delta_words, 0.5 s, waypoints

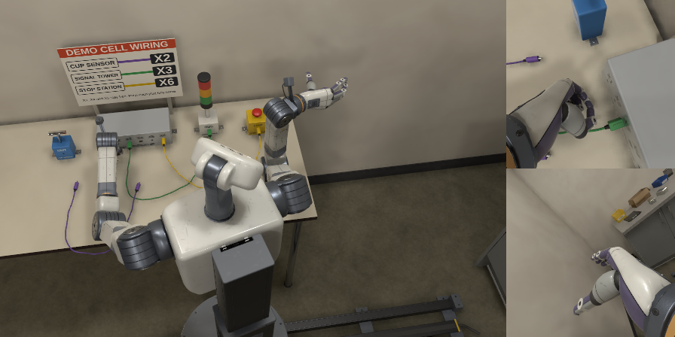R 244 1146 1171, 29 14 95, 96 -4 -29, 96, tips 15 -12 123, 21 106 124, 4 106 125, -13 107 122, -28 104 102. L -511 1615 1212, 41 77 49, 82 -55 16, 0, tips 18 -41 106, 19 -50 107, 6 -44 69, -10 -40 61, -21 -39 55. Base. Camera 1647, 1 81 58, 100 -1 0

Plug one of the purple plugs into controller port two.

R right 0 L right 10 up 30 near 30 tipnear 1 cw 4 tipleft 7 open 22t499520501i497477501m500500502r500500502l500500502 B500500500
